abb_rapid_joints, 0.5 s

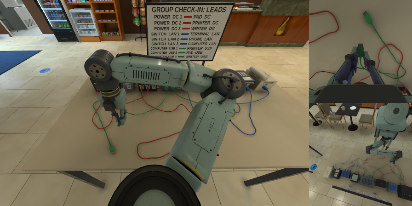R joints 42 103 -68 128 116 -98 -82, 525 149 898, -2 0 -100, 12 99 0, 15. Torso joints 564. Base. Head 0 46. Camera 236 0 1294, 70 0 -72, 0 -100 0
MoveAbsJ [41.6,103.5,-67.9,128.5,115.8,-98.1,-81.9], vmax, fine, tool0;
g_MoveTo 14.9;
Set_torso [563.6];
Set_base [0.0,0.0,0.0];
Set_head [-0.1,45.9];

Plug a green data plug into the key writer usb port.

MoveAbsJ [41.6,109.2,-73.8,118.6,115.3,-93.2,-43.3], vmax, fine, tool0;
g_MoveTo 0.0;
Set_torso [564.6];
Set_base [0.0,-0.3,0.0];
Set_head [0.0,45.9];
